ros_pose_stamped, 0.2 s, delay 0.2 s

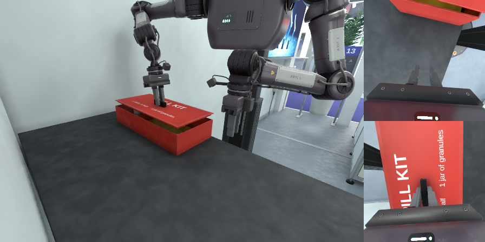R 292 -249 131, 3 20 -98, 99 -12 0, 16. L 331 109 116, 0 0 -100, -100 1 0, 25. Base. Camera 835 280 354, -74 -55 -38, -61 80 3
right_pose: {position: {x: 0.2922, y: -0.2495, z: 0.1312}, orientation: {x: -0.744, y: -0.660, z: -0.077, w: 0.067}}
right_gripper: {position: 0.0157}
left_pose: {position: {x: 0.3310, y: 0.1089, z: 0.1158}, orientation: {x: -0.704, y: 0.710, z: 0.001, w: 0.001}}
left_gripper: {position: 0.0252}
base: {forward: 0.0000, left: 0.0000, turn_left: 0.000}

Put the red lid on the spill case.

right_pose: {position: {x: 0.2935, y: -0.2494, z: 0.1207}, orientation: {x: -0.744, y: -0.660, z: -0.077, w: 0.067}}
right_gripper: {position: 0.0002}
left_pose: {position: {x: 0.3311, y: 0.1090, z: 0.1159}, orientation: {x: -0.704, y: 0.710, z: 0.000, w: 0.000}}
base: {forward: -0.0001, left: 0.0001, turn_left: 0.000}
